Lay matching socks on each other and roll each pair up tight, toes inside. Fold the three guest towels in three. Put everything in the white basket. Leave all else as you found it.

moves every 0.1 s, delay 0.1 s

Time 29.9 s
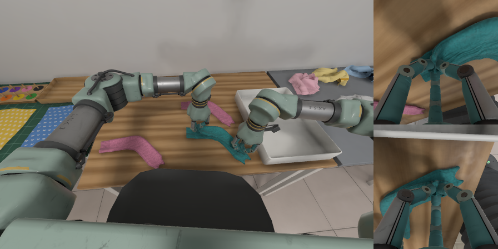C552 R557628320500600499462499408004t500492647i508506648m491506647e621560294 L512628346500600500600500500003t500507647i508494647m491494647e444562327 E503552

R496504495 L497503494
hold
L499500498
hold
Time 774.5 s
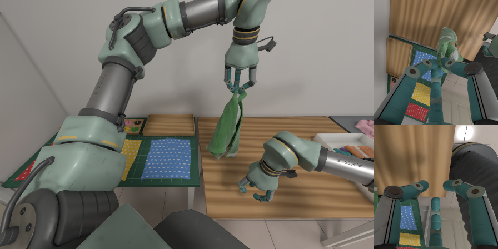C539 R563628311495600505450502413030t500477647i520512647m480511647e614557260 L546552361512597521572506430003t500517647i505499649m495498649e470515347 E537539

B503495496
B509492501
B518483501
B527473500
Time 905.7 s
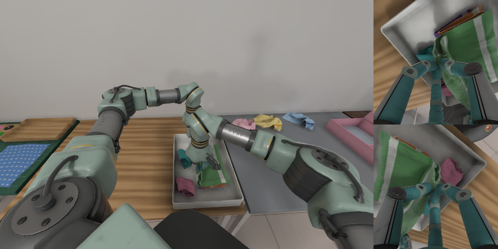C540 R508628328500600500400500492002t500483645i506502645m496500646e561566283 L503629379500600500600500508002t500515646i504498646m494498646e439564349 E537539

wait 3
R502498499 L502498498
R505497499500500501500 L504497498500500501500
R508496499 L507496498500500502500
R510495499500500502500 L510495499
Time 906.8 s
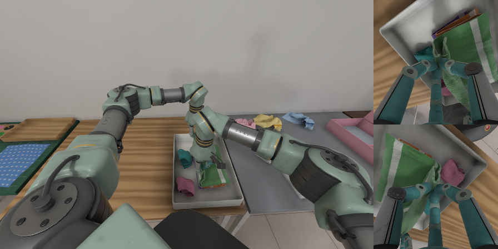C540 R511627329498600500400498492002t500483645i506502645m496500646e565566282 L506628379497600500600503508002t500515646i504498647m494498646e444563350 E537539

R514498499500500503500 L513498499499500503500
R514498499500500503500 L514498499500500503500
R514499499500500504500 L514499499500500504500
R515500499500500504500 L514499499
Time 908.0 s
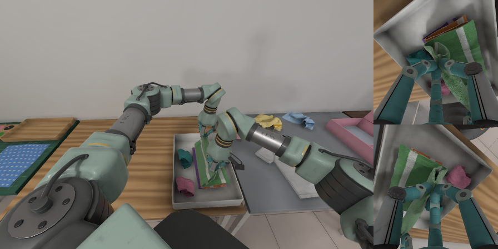C540 R524628329487599499401487492002t500483645i506502645m496500646e578570277 L518629379487599499599513509002t500515646i504498647m494498646e462562350 E537539

R513504498 L513503499
R513505498500500502500 L513504498500500502500
R513506498500500502500 L513505499500500502500
R512506499500500502500 L513506498500500503500
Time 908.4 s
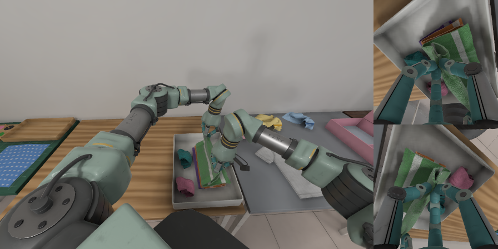C540 R528629329484599499402484492002t500483645i506502645m496500646e581571275 L522631380484599498598516509002t500515646i504498647m494498646e468562350 E537539

R512506499500500503500 L513506499
R512506499 L512506498500500503500
R511507499500500502500 L511506499
R511508499500500502500 L511507498500500502500
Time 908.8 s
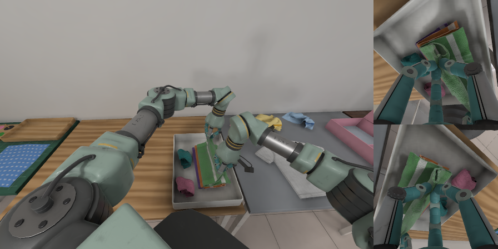C540 R531632329482598499402482492002t500483645i506502645m496500646e584573273 L526633380481598498598519509002t500515646i504498647m494498646e475563348 E537539

R510508499 L510507498
R509508498 L510507498
R508508498500500499500 L509508499501500499500
R508509498 L509508499
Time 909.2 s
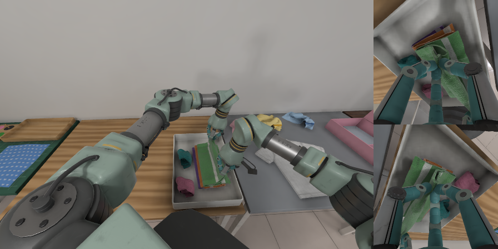C540 R534634330480598498402480492002t500483645i506502645m496500646e586575272 L529636380480598498598520509002t500515646i504498647m494498646e480565347 E537539

R508510499500500498500 L508509499501500498500
R507511499500500498500 L508509498500500498500
R507512499501500498500 L508510498500500498500
R506512498501500497500 L507510498500500497500
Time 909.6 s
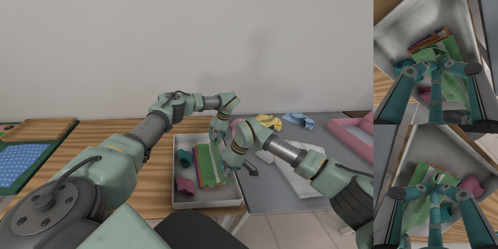C540 R537638330481598498402481492002t500483645i506502645m496500646e586576271 L532639380481598498598519509002t500515646i504498647m494498646e483567346 E537539

R506512498501500497500 L506510498
R505511498500500497500 L505510498501500497500
R504511499500500496500 L505510498501500496500
R503511499501500495500 L504510498501500495500
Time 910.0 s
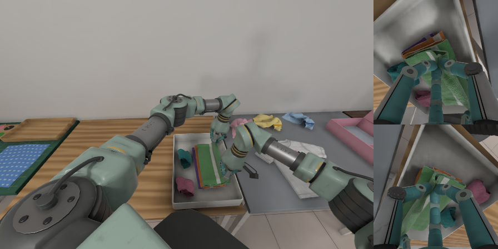C540 R539642330484599499402484492002t500483645i506502645m496500646e586578271 L534642380484599498598516509002t500515646i504498647m494498646e484570345 E537539

R502511499501500494500 L503511498501500494500
R502510498501500494500 L502510498500500494500
R501508498 L501508498500500495500
R501507498500500496500 L501506499500500496500
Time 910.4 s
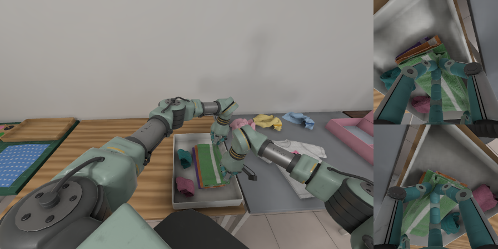C540 R540646330490599499401490492002t500483645i506502645m496500646e584579272 L536646380489599499599511509002t500515646i504498647m494498646e482573345 E537539

L501504498
hold
hold
hold
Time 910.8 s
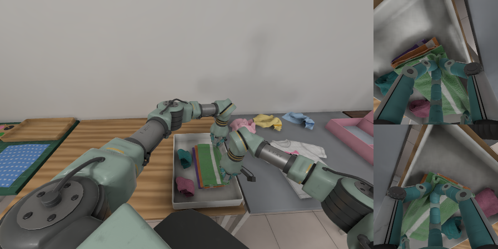C540 R540648330493600499401493492002t500483645i506502645m496500646e583579272 L536648380493600499599507509002t500515646i504498647m494498646e481574346 E537539

hold
R500499499501500501500 L499498498
R499499499501500502500 L498498498500500502500
R498499498500500504500 L497499498500500503500
R497500498500500505500 L496499498500500504500
R497500498500500505500 L496500498500500505500
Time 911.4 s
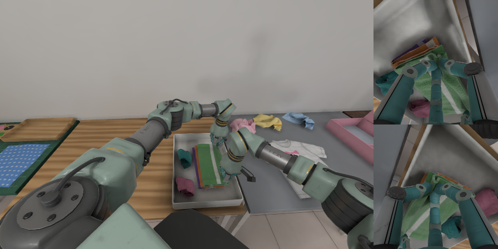C540 R540648330492600500401492492002t500483645i506502645m496500646e584580272 L536648380492600499599508509002t500515646i504498647m494498646e481574345 E537539

R496501498500499506500 L495500498500500506500
R496502498500499506500 L496501498500500506500
R496502498500500505500 L496501498501500505500
R497503498500500504500 L496502497500500504500
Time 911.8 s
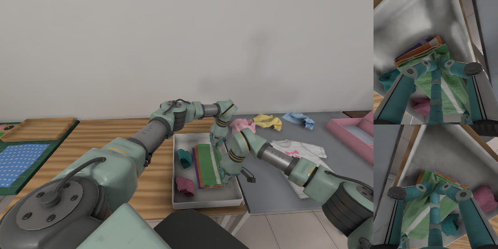C540 R538649330486599499401486491002t500483645i506502645m496500646e584582271 L534649380486599499599514509002t500515646i504498647m494498646e484574345 E537539

R497503498 L496502497
R498503499 L496502498
R498502499 L497502498
hold
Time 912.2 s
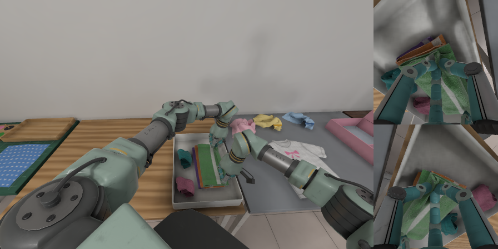C540 R537650330482598499402482491002t500483645i506502645m496500646e584584270 L533650380483598499598517509002t500515646i504498647m494498646e485574344 E537539

hold
hold
hold
R502498498500500499500t500513494i483492488m518491487 L501498498501500499500t500487493i481511486m518509487
R503498498499500497500t500505497i495499495m505499494 L503498498501500498500t500495497i494503493m506502494
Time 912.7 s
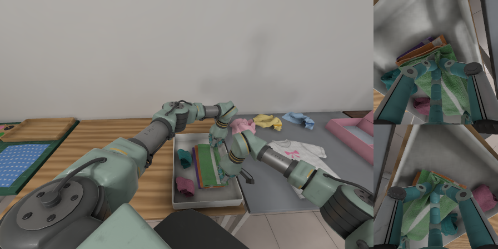C540 R537650330482598499402482491002t500483645i506502645m496500646e584584270 L533651380483598499598517509002t500515646i504498647m494498646e485575344 E537539

R505497498500500496500t500497501i509507500m490508500 L505497498501500497500t500504500i510494499m492494499
R506496499500500496500t500494501i513509501m484511501 L506496498500500496500t500508501i516491500m486491501
R506496499501500496500t500492502i514509502m482510502 L506495498500500495500t500509502i517491501m485491502
R505496499500500495500i509505501m488507501 L505495498500500495500i511494502m489494502
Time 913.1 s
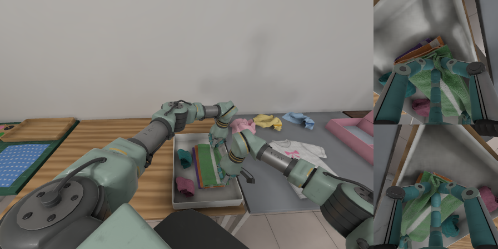C540 R539650330486599499401486491018t500480646i514508645m487508646e584583271 L535650380486599499599514509019t500520646i513492646m486492646e484575344 E537539

R504495498t500498501i504502501m495503501 L503495498501500495500t500502501i504498501m496498501
R502494498500500496500m499500500 L502494498501500496500
R502494498501500496500m501499500 L501493498501500496500t500499500m501501500
R500493498 L500492498
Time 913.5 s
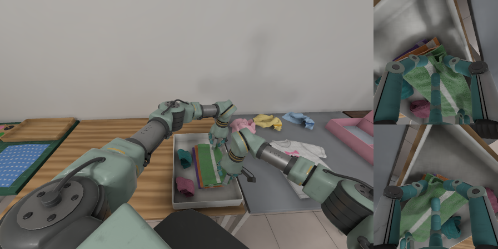C540 R540649330490600499401490491032t500476647i521511647m479512647e583581271 L536649380491600500599509509032t500524647i520488647m479488647e482575345 E537539

R500491499e497497503 L499490498500500498500
R499489499500500499500e497497502 L498489498
R498486499500500499500 L497486498500499499500
R496483498500500498500 L496483498
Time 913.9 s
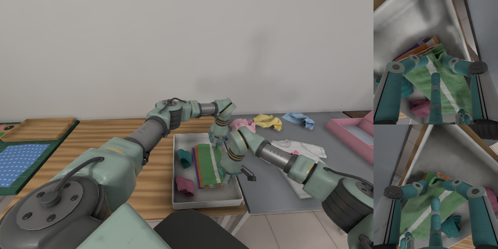C540 R540647330493600499401493491031t500477647i521511647m480511646e583579272 L536647380493600500599507509031t500523647i520488647m480488647e479574346 E537539

R494480498 L494480498500500498500
R492478498500500498500 L492478498
R490476498500500498500 L489475498500500498500
R488475498500500498500 L488474498501500497500
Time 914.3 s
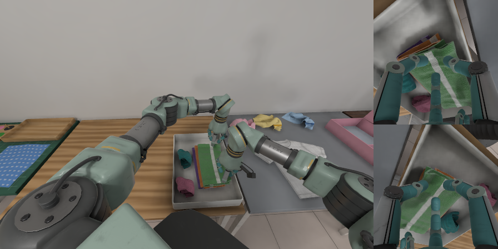C540 R538641330495600499401495491031t500477647i521511647m480511646e583576273 L534642380495600500599505509031t500523647i520488647m480488647e476571347 E537539

R487473498500500497500 L487473497501500497500
R486474497500500497500 L486474497501500497500
R486475497501500497500 L486475497500500497500
R486478497 L486478498e485493503
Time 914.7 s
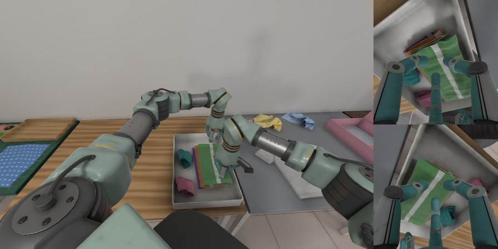C540 R534634330498600499400498491031t500477647i521511647m480511646e581571275 L530634380498600501600502509031t500523647i520488647m480488647e469567349 E537539

R488481498501500498500 L488481498e486496501
R490485498 L490485498500500499500
L494490498
hold
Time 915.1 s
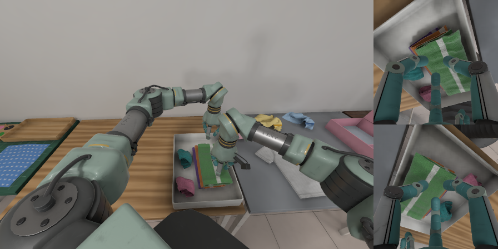C540 R531628329500600500400500491031t500477647i521511647m480511646e579566277 L527628380500600500600500509031t500523647i520488647m480488647e463564350 E537539

L499497498
hold
hold
R502494497t500497499i503502499m497502500 L497494497t500503500i503498500m497498500
R504489495t500488499i510506499m490506500 L493489495501501500500t500512500i510494500m490494500
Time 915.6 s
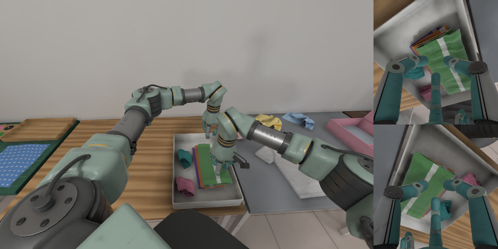C540 R530628329500600500400500491031t500477647i521511647m480511646e578566277 L526628380500600500600500509031t500523647i520488647m480488647e462564350 E537539

R508482493t500480500i517510500m483510500 L488482492t500520500i517490500m483490500
R511478492501500501500t500475500i522513500m478513500 L485477490502502500500t500525500i522487500m478487500
R514474490t500476500i522513500m477513500 L481472488502502500500t500525500i523487500m477487500
R517472489 L479471486502503500500t500517499
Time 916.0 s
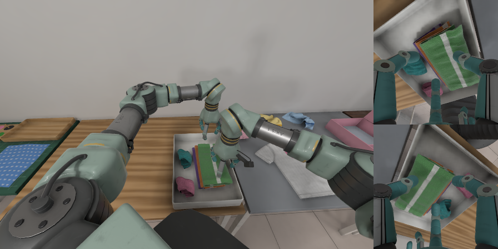C540 R532623328500600501400500491073t500454647i538522647m462522647e580563276 L523623378500600502600500508073t500545647i538478647m462478647e458562350 E537539

R518472487501500502500 L476471485502503500500i509495499m491495499
R520473487t500497500 L474473484502503500500
R520476486501500502500m499501500 L473476484503503500500
R521478486 L473478483502503501500
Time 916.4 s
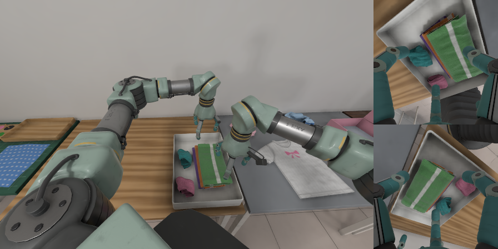C540 R538615325498600502400498491099t500443647i550528646m450529647e587558273 L516615374500600504600499505100t500558646i550471647m450471647e449557350 E537539

R522480485501501501500 L472480483502504501500
R523482484501501501500 L471481483502504501500
R525483483501501501500 L469482482502504501500
R526483482501501502500 L468483482502504501500
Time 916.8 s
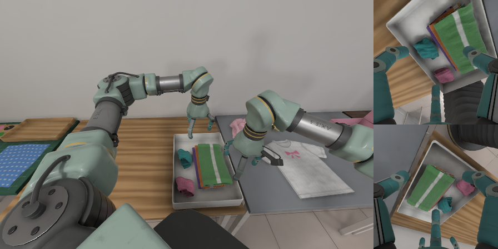C540 R545609321497600503400497492100t500442647i550529646m450529647e594555269 L507609369500600507600500501100t500558646i550471646m450471646e440553349 E537539

R527484481 L467484481502504501500
R527485481501501502500 L466485481502504501500
R528486481 L466485481502504501500
R528486481501502501500 L466486481502504500500
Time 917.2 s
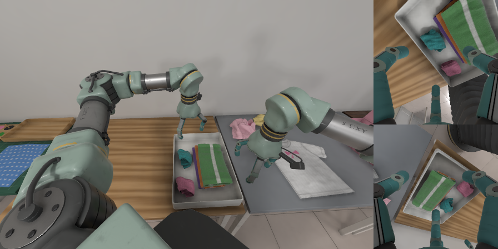C540 R553604315495600504400495493100t500442647i550529646m450529647e602552262 L497604364500600509600501496100t500558646i550471646m450471646e429551347 E537539

R529486481 L466487480501504500500
R528487480501502501500 L465487480501504500500
R529489480 L465488480501504501500
R529490479501501502500 L465489480502504501500
